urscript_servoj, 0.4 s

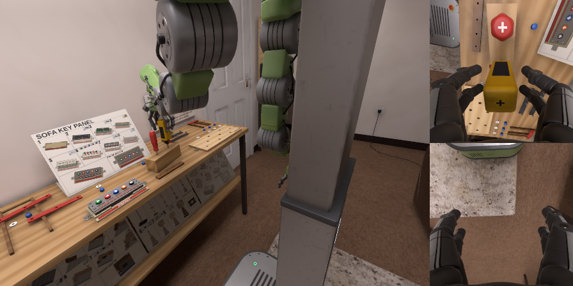R joints 94 -12 -2 79 158 77 65, 66 -423 609, 0 0 -100, 100 -1 0, 126, tips 18 -74 147, 18 74 147, -18 74 147, -18 -74 147. L joints -25 49 12 47 129 137 -17, 623 -57 1006, 1 -2 -100, 98 17 0, 63, tips 19 40 146, 18 -40 146, -18 -39 146, -18 40 146. Torso joints 761. Base. Camera -181 475 1330, 60 -68 -43, -78 -62 -9
servoj([1.6388, -0.2041, -0.0358, 1.3838, 2.7617, 1.3440, 1.1311]) # right
rq_move(0) # right
set_thumb([0.018, -0.074, 0.147]) # right
set_index([0.018, 0.074, 0.147]) # right
set_middle([-0.018, 0.074, 0.147]) # right
set_ring([-0.018, -0.074, 0.147]) # right
servoj([-0.4326, 0.8572, 0.2163, 0.8140, 2.2568, 2.3864, -0.2889]) # left
rq_move(127) # left
set_thumb([0.019, 0.040, 0.146]) # left
set_index([0.018, -0.040, 0.146]) # left
set_middle([-0.018, -0.039, 0.146]) # left
set_ring([-0.018, 0.040, 0.146]) # left
set_torso([0.761])
set_base([0.000, 0.000, 0.0000])

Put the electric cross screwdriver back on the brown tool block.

servoj([-0.4320, 0.8963, 0.4269, 0.6931, 2.0319, 2.6744, -0.5140]) # left
set_middle([-0.018, -0.040, 0.146]) # left
set_ring([-0.018, 0.041, 0.146]) # left
set_base([0.000, 0.000, 0.0001])
